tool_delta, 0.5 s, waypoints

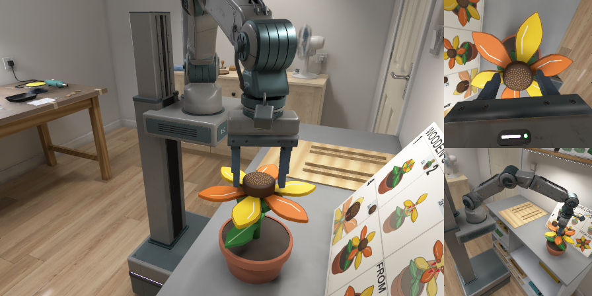R 66 264 446, 1 100 0, -100 1 4, 68. Base. Camera 460, 0 41 91, 100 0 0

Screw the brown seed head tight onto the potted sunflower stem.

R498500503500500470500 B500500500
